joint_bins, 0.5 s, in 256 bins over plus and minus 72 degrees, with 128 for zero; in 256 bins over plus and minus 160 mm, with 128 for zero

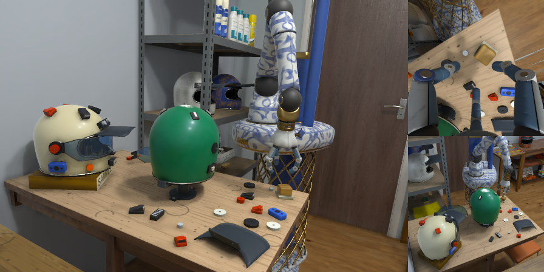R joints -43 34 12 130 -14 26 10, 239 247 114, -10 -12 -99, 56 82 -15, 67, tips 0 -41 147, 36 21 147, -36 21 147. Torso joints 588. Base. Camera 1078 852 429, -61 -77 -21, -79 61 5

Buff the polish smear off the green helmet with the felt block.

116 139 124 121 130 126 141 121 128 128 128 128 128 128 128 128 128 128 128 128 128
